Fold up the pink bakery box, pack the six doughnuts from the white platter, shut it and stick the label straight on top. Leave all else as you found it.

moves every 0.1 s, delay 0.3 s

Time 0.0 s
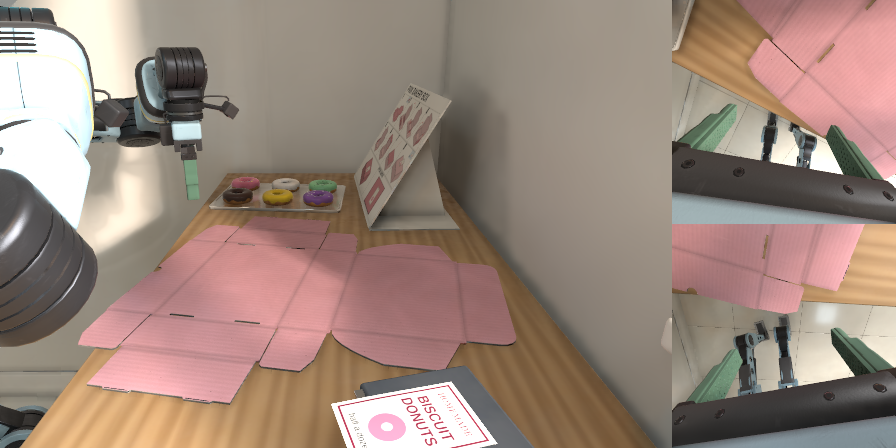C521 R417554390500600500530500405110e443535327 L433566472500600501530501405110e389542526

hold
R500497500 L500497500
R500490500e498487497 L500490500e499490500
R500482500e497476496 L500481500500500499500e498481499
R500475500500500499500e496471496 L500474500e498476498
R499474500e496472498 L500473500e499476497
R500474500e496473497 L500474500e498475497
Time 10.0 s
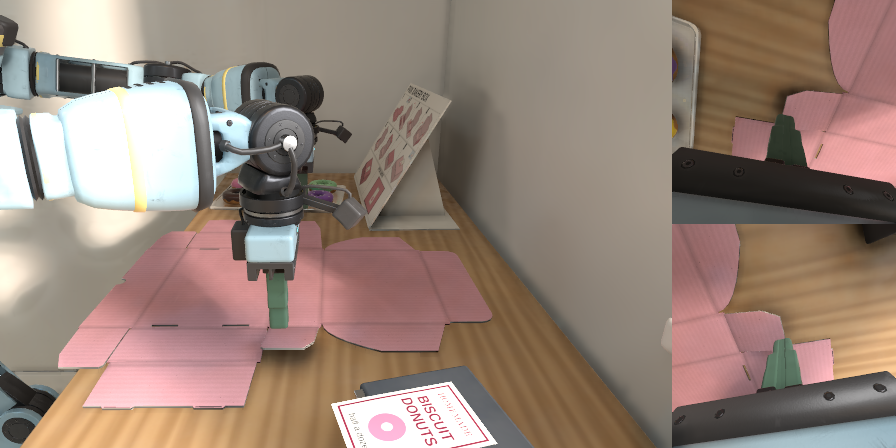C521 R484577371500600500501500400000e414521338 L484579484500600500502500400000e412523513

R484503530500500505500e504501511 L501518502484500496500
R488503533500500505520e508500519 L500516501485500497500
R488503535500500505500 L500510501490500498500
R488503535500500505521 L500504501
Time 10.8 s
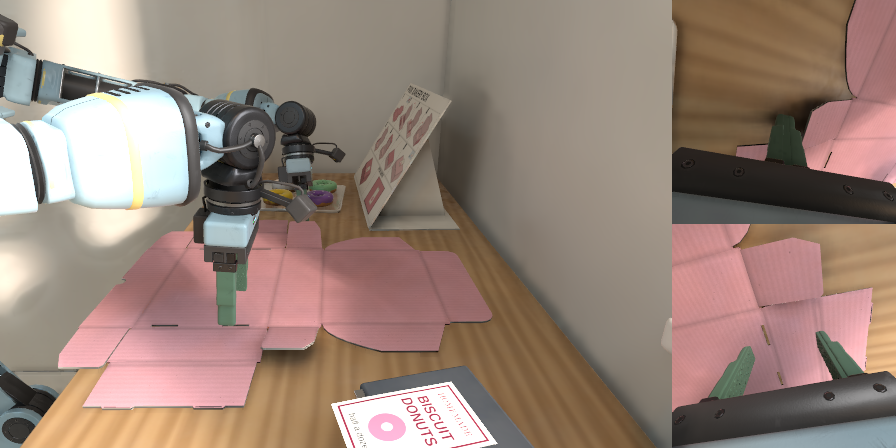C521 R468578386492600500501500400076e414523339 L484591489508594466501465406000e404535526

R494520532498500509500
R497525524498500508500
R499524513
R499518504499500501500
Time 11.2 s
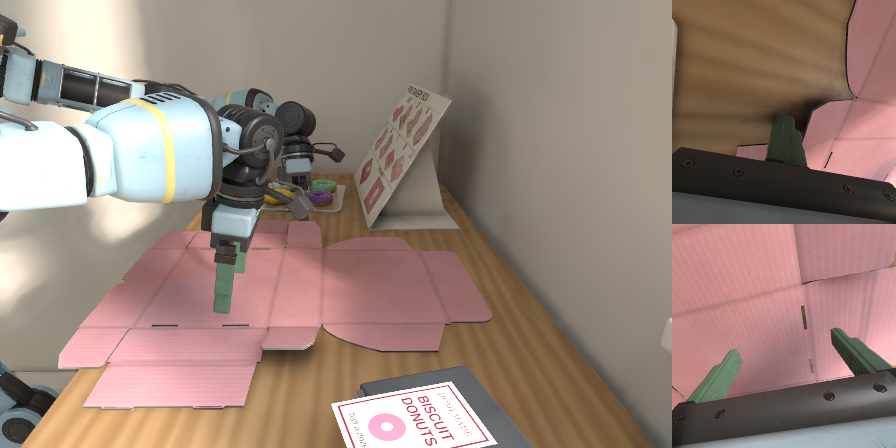C521 R464582404482598498501498400110e417526353 L483591489508594466501466406000e404535526

R500511499
R500511499
hold
hold
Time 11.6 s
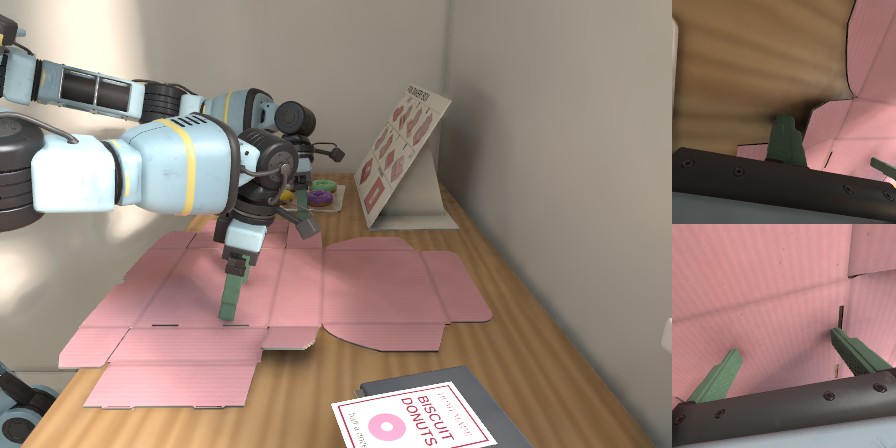C521 R463589411474597497502498400110e417529365 L483590489508594466501466406000e404534526

hold
hold
hold
L503501501
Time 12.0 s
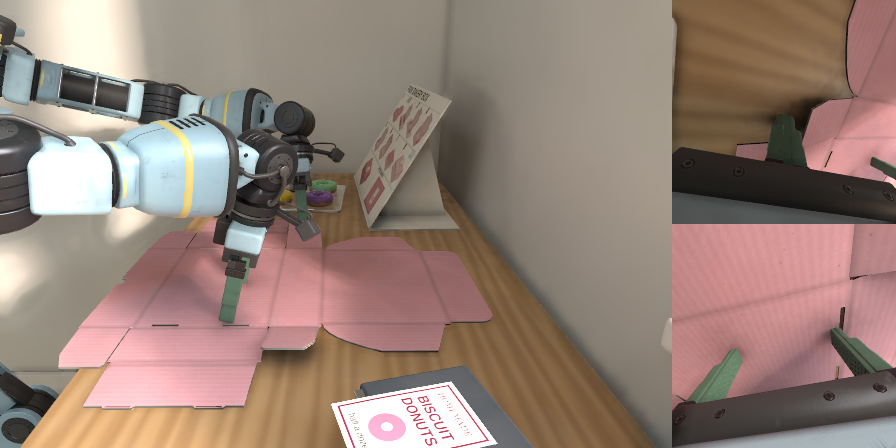C521 R463590411474597499502499400109e417530364 L483591489508594466501466406000e404535526

hold
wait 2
L500500492
L499498485
L499490483
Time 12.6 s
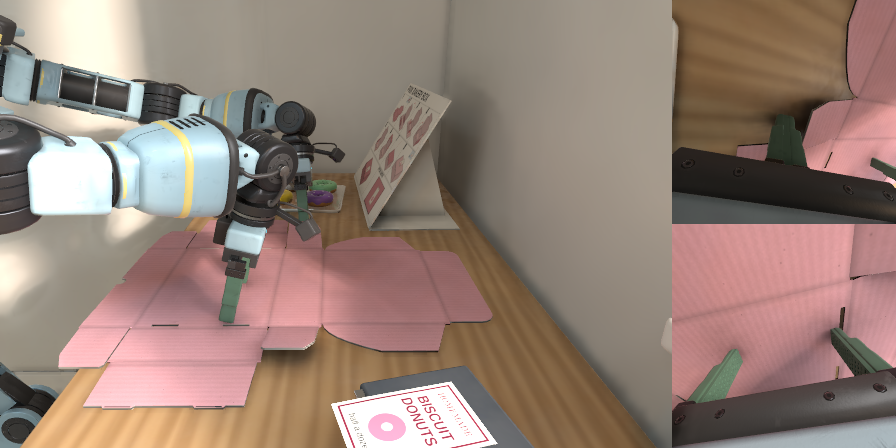C521 R463590411474597499502499400109e417530364 L483591489508594466501466406000e405535526

L501480484
L501475478
L501477470500500500500e507488492
L502484463502499499500e509489487
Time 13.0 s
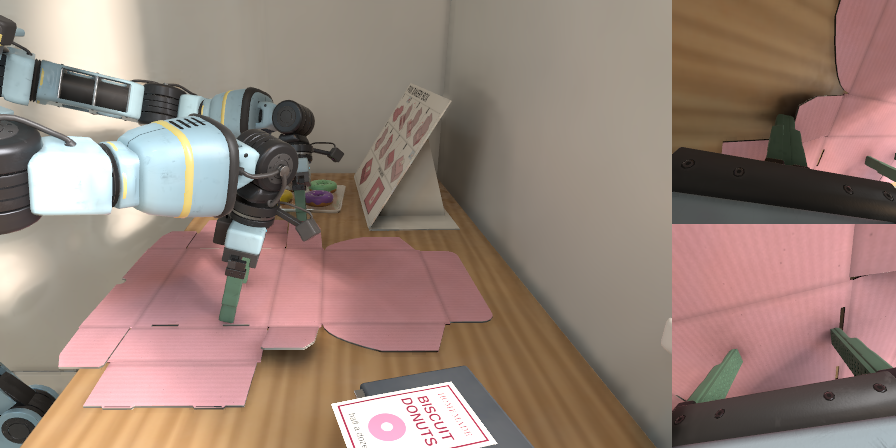C521 R463590411474597499502499400109e417530364 L483589484508594466502466406000e405534525

L503491458504499498500
L502499454506499496500
L502507454507499495500
L502516459507499496500
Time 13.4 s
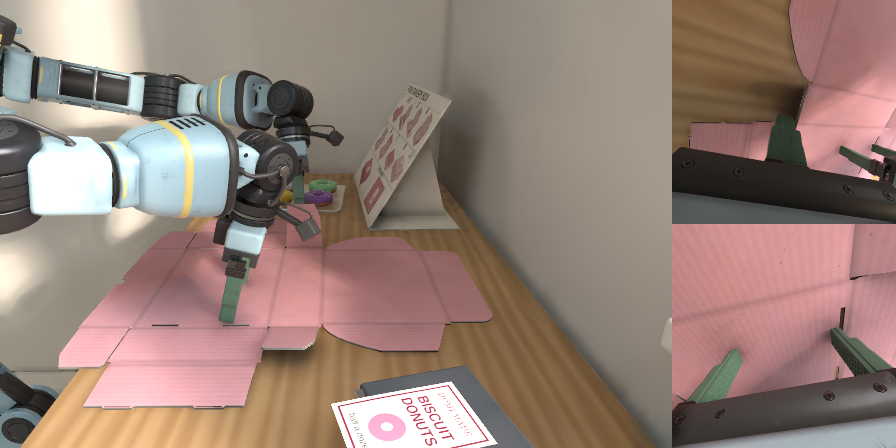C521 R463590411474597499502499400109e417530364 L483579473509594468502467406000e408530522

L502522467505499497500
L502525479503499498500
L500522489
L492507500501499499500
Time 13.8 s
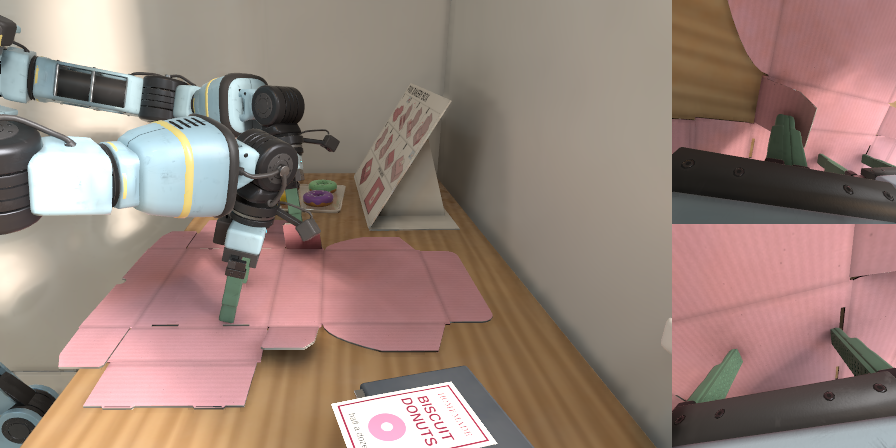C521 R463590411474597499502499400109e417530364 L483581454516596477501477403000e412530510

L482491508501499498500e495497528
Re500499504 L469484511503500497500
L459486508504500496500
L453491502505500496500
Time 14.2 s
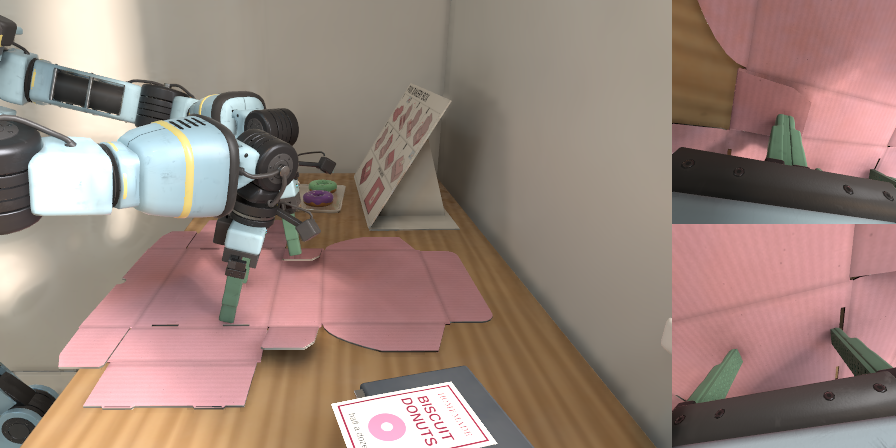C521 R463590411474597499502499400109e417530364 L482588448518596481502480402000e411533506

L449498497507499496500
L447500495508499496500
L446501494508500496500e497501507
L447501492507500496500e500501500
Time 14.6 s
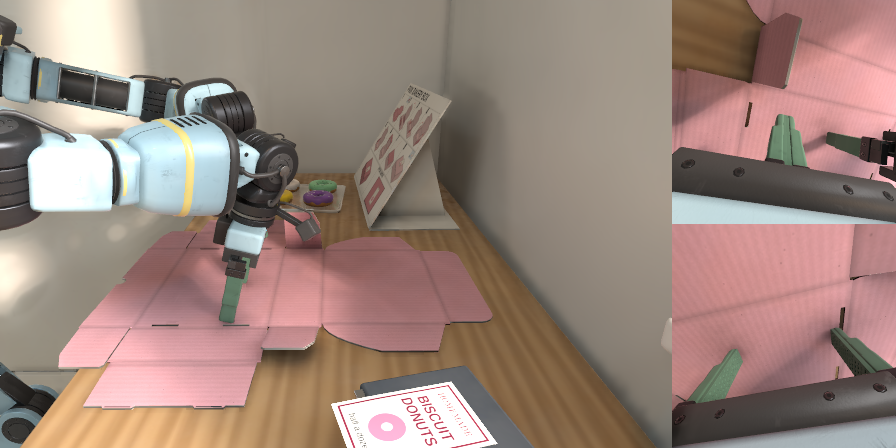C521 R463590411474597499502499400109e417529364 L465582451525596486501485401000e407532522

L448502488506499497500e503503491
L450503482505499498500
L452503477
L454506474
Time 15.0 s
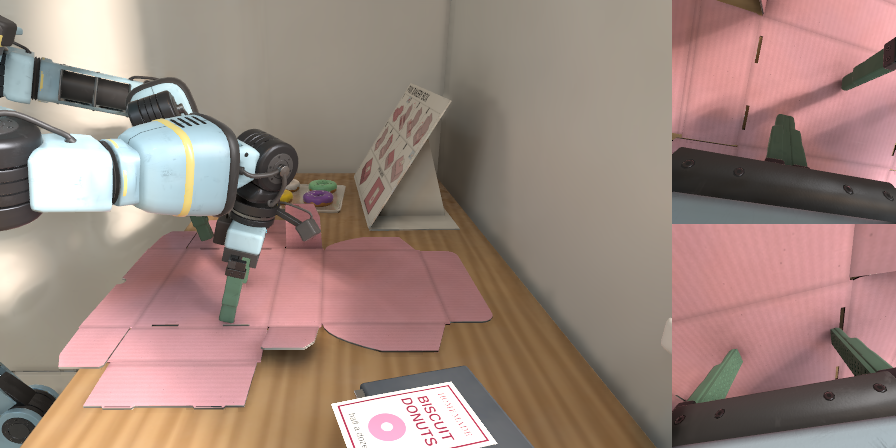C521 R463590411474597499502499400109e417529364 L442581448532595496501495400000e406533525

L456509474e507508467
L463515480501500500500e508500472
L473518489e504502482
L485514496
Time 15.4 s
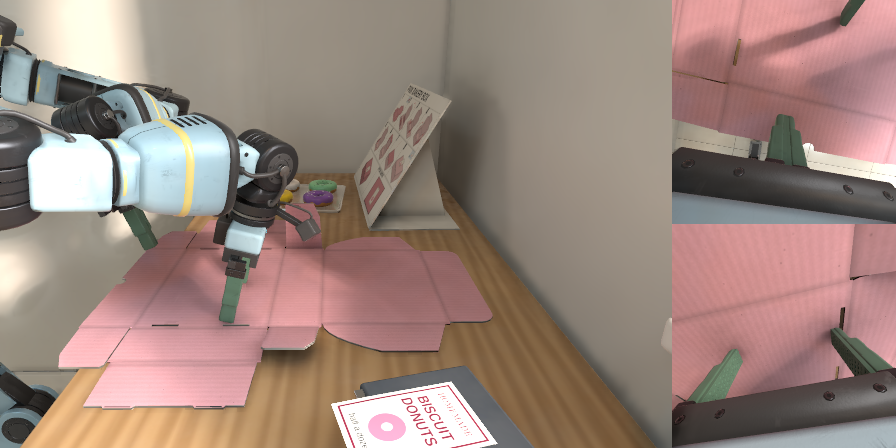C521 R463590411474597499502499400109e417529364 L420582439535594500502499400000e408537515

L495506499
hold
hold
L505510500500501501500
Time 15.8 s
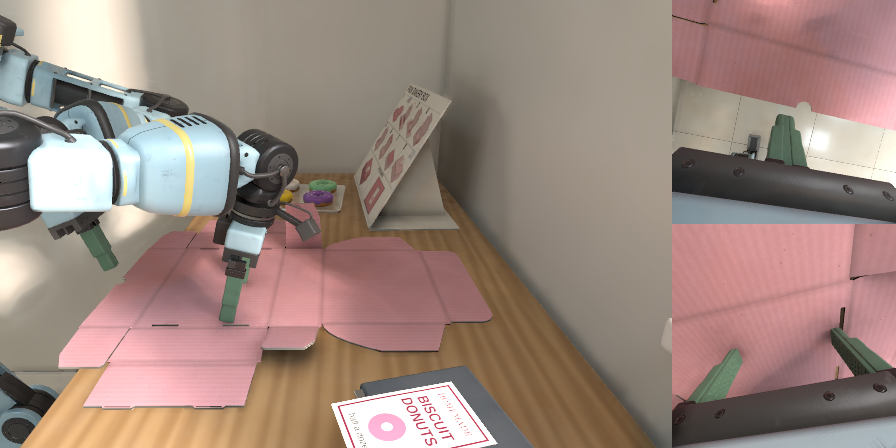C521 R463590411474597499502499400109e417529364 L408588433535594501502500400000e410539507

L508519501
L509523501500501501500
L509521501
L511509500
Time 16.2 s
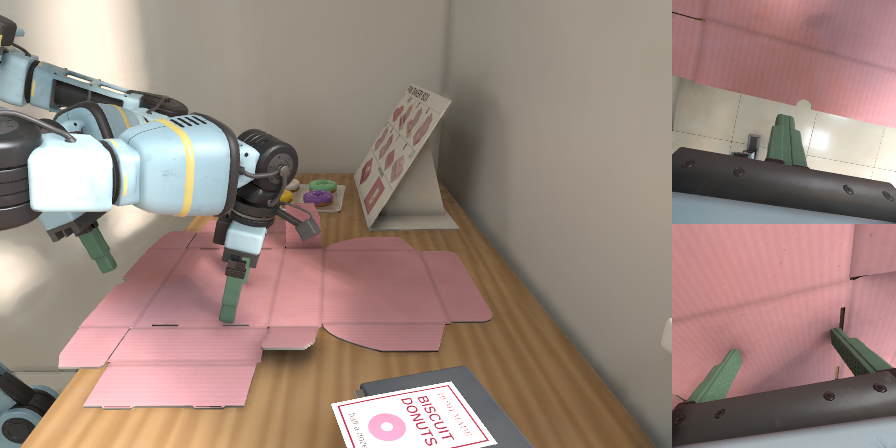C521 R463590411475597499502499400109e417529364 L408590433534594501502500400000e409540507

L512494500
L512482501e505486502
L513476501e506483502
L519473500e506482502
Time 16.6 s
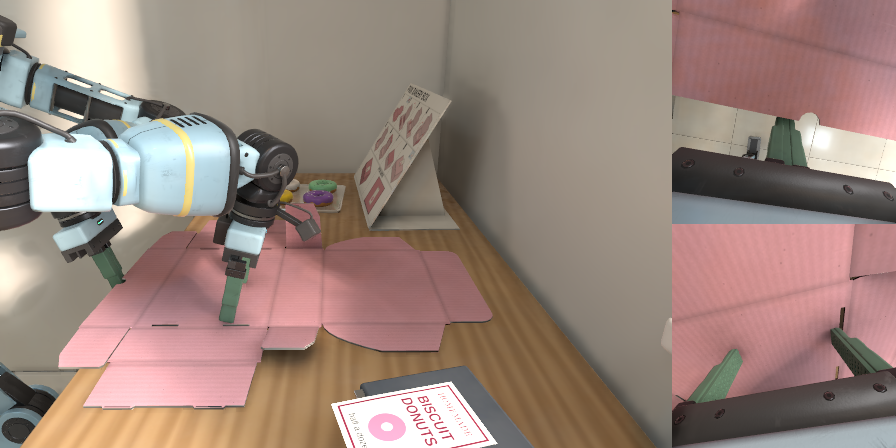C521 R463590411474597499502499400109e417529364 L411597433534594501501500400000e408543508

L524472499499499499500e505482502
L530475500500499495500e505482502
L532480501500500492500
L534485501500500492500
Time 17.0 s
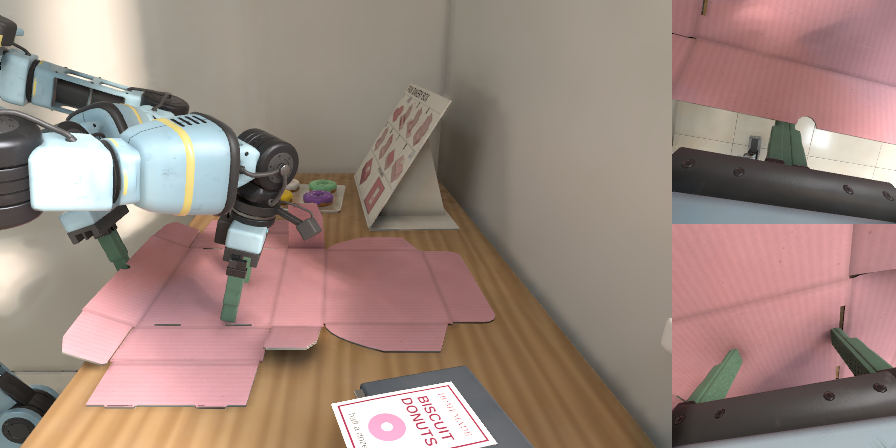C521 R464590411476597499501499400110e417529364 L415589433533594500500500400000e410537509

L536491501500500493500
L537499501500499494500
L535507501e500498501
L531516501500500499500e500502500
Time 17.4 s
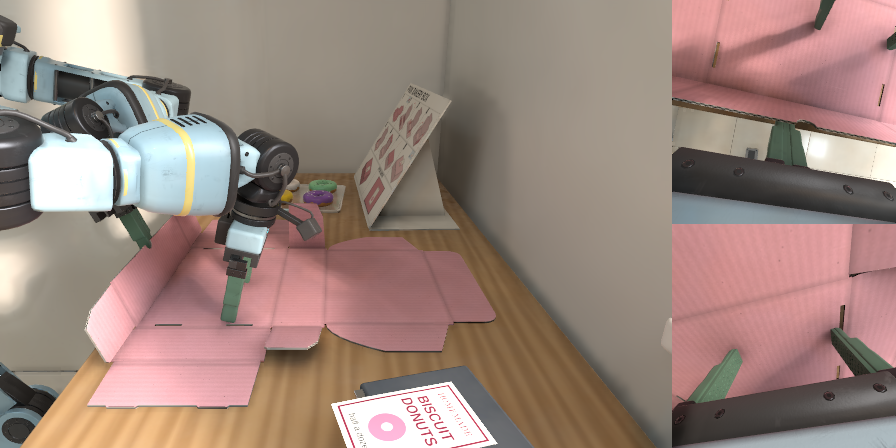C521 R464590411476597499500499400110e417529364 L427580433540592500501500400000e411531510

L525520501e499506499
L517522500e498509498
L514525501
L509523501
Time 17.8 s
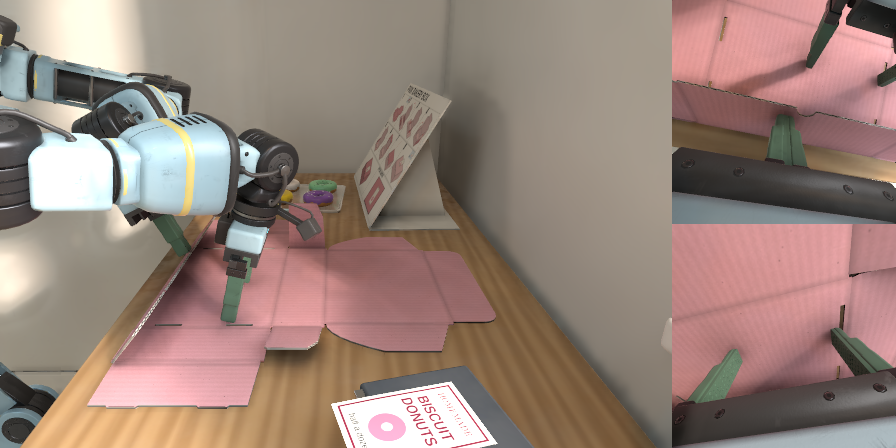C521 R464590411476597499500499400110e417529364 L441582433544590501501500400000e412530510

L507521501
hold
L506519501
hold
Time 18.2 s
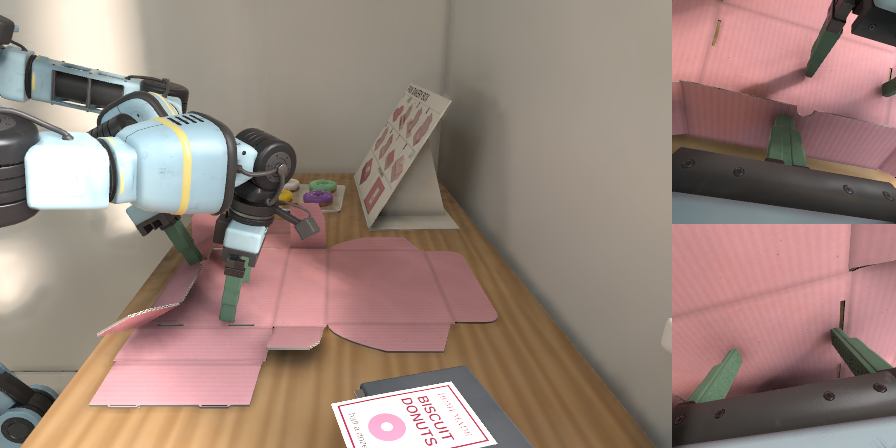C521 R463590411476597499500499400110e417528364 L443585433547588500501500400000e411531510

L504515501
L498505502
L490492504500500503500
L480476509500500507500
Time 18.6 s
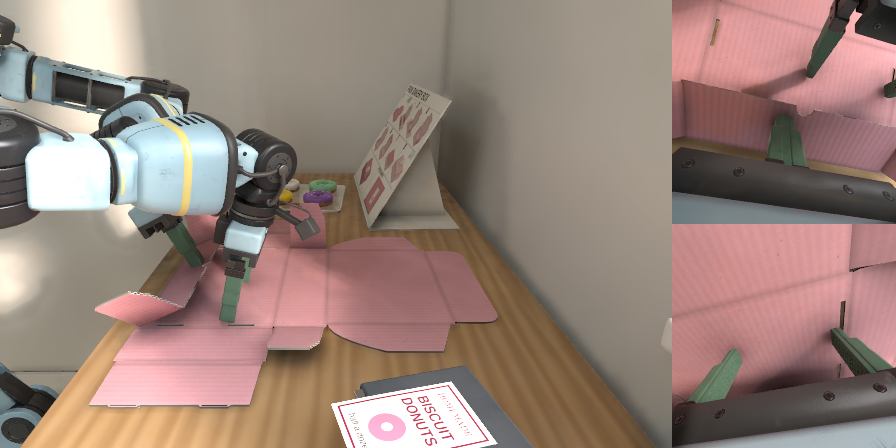C521 R463590411476597499500499400110e417529364 L444586433546589500501500400000e411532509

L474464514500500511500e501479515
L470467523500500513500
L467478531500500514500
L468496537500500514500
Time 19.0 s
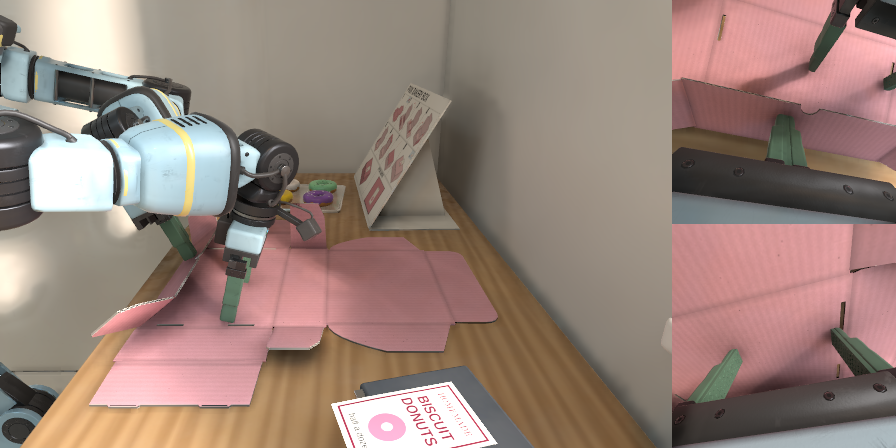C521 R464590411475597499500499400110e417529364 L440582435541591500501500400000e411530512

L471511539500500513500
L476516535500500511500
L482514527500500508500
L491508514500500505500
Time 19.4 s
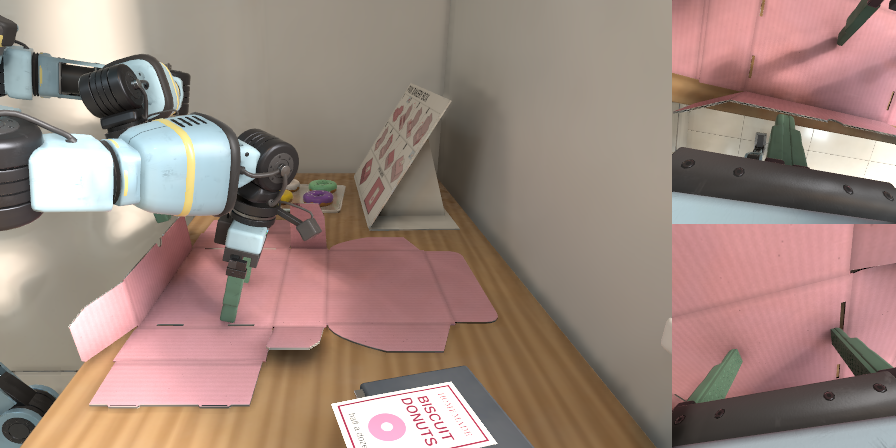C521 R464590411475597499501499400110e417529364 L426572447524597500501500400000e408525524

L497503504
hold
hold
hold
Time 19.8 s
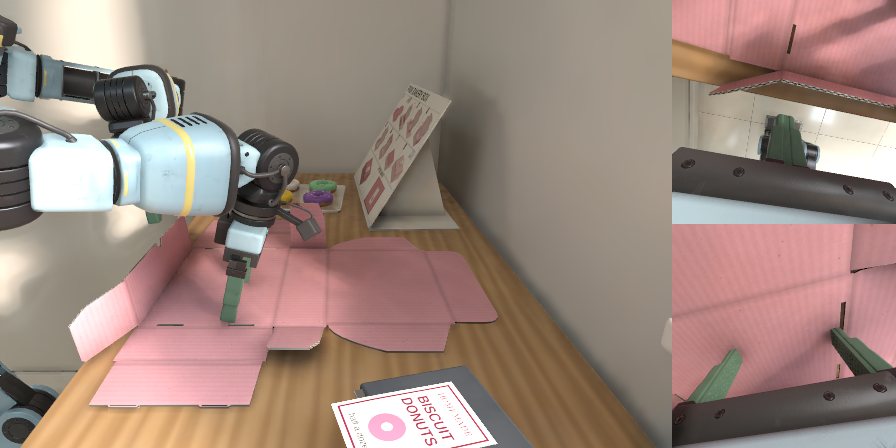C521 R464590411475597499501499400110e417529364 L418577458512599499501499400000e401529535

L504512509501500502500
L507523519501500504500e489505514
L511522532500500506500e483502523
L517514539499500507500e480499526
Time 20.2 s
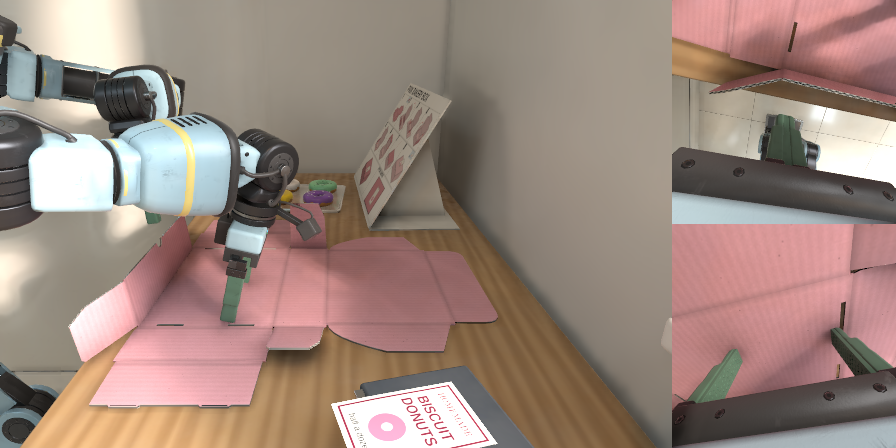C521 R464590411475597499501499400110e417529364 L418578458511599500501500400000e401529535

L529507535497500506500e485497519
L541503524496500504500e495496507
L546503504494500503500e508500491
L544505484493500503500e518504477
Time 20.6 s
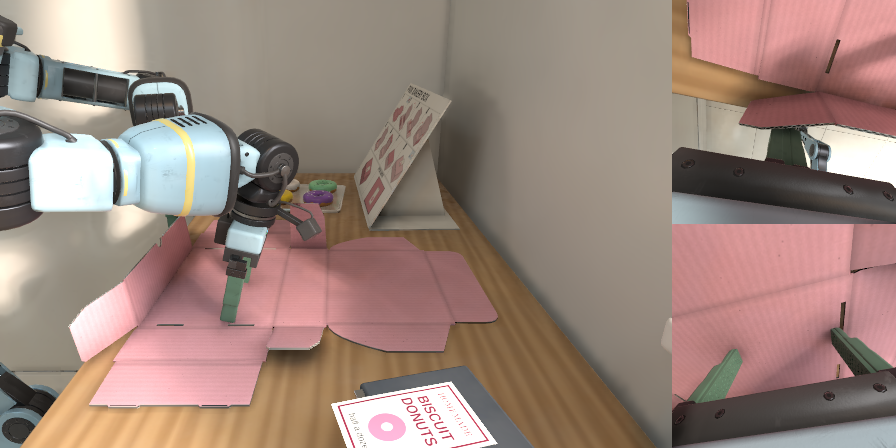C521 R464590411475597499501499400110e417529364 L424586473502600500501500400000e395530543

L535507467493501506500
L524507457494501508500
L508506453495501510500
L495504455497501510500
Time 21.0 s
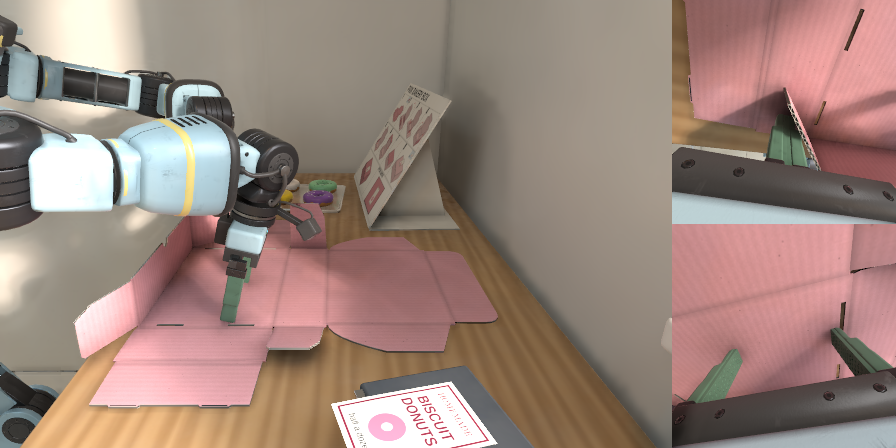C521 R464590411475597499501499400110e417529364 L442588472496599491501491400000e397530540

L486503464499501507500
L484502475500501503500
L494500490500500499500
L508498501501499496500
